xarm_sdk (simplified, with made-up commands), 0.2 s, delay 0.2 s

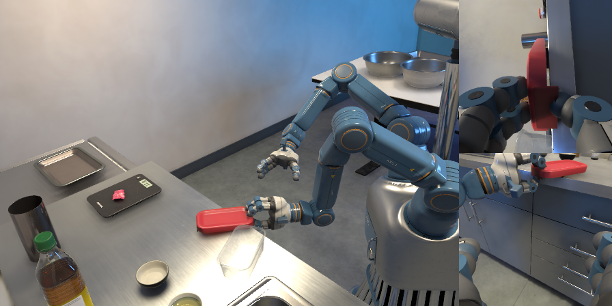R 498 -65 -4, 29 92 -26, 95 -31 0, 110, tips 0 -67 116, 15 66 117, -15 66 117. L 580 196 13, 97 20 12, 11 8 -99, 9, tips 0 18 115, 15 -14 115, -15 -14 115. Camera 477 1164 751, 14 -87 -47, -99 -10 -10
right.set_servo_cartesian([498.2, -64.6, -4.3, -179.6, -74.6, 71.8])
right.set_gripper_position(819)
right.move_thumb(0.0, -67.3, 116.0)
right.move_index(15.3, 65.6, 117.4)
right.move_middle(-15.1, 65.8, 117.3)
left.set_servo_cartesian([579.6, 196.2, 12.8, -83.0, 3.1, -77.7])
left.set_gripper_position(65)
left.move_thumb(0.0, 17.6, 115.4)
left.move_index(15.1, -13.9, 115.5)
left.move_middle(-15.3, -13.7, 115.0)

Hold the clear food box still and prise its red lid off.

right.set_servo_cartesian([498.2, -64.3, -4.4, -179.6, -74.6, 71.7])
right.set_gripper_position(816)
right.move_thumb(0.0, -67.2, 116.1)
right.move_index(15.3, 65.5, 117.5)
right.move_middle(-15.0, 65.7, 117.2)
left.set_servo_cartesian([579.4, 196.0, 5.5, -83.1, 3.1, -77.8])
left.set_gripper_position(0)
left.move_thumb(0.0, 7.0, 109.1)
left.move_index(15.2, -6.7, 112.0)
left.move_middle(-15.3, -9.0, 113.2)
